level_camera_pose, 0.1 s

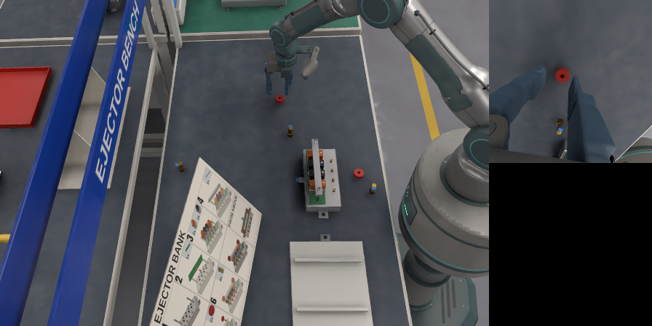R 65 1171 1073, 0 100 0, 100 0 -2, 42. Base. Camera 1227, -5 83 56, 100 6 0
R516793518500600500600500498042 B500500500

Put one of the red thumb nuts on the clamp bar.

R517795518500600500600500499042
